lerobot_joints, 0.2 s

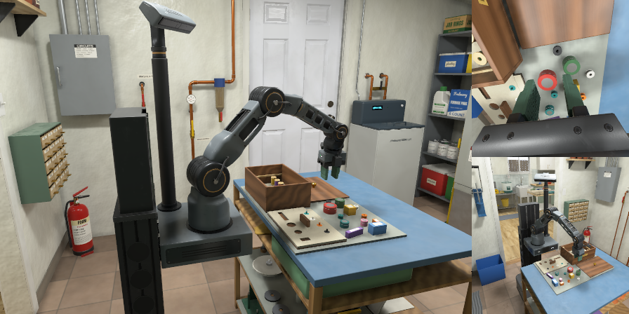R joints -12 38 81 6 61 98, 582 126 146, 0 10 -100, 100 1 0, 37. Torso joints 470. Base. Camera -107 -965 561, 25 93 -26, 96 -26 -1
{"j1.pos": -11.6, "j2.pos": 37.5, "j3.pos": 80.6, "j4.pos": 6.4, "j5.pos": 60.9, "j6.pos": 98.2, "grip.pos": 39, "t1.pos": 469.7, "forward.pos": 0.0, "left.pos": 0.0, "turn_left.pos": 0.0}

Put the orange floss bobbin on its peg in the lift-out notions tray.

{"j1.pos": -6.9, "j2.pos": 41.5, "j3.pos": 74.2, "j4.pos": 4.1, "j5.pos": 64.0, "j6.pos": 94.7, "grip.pos": 39, "t1.pos": 469.7, "forward.pos": 0.0, "left.pos": 0.0, "turn_left.pos": 0.0}
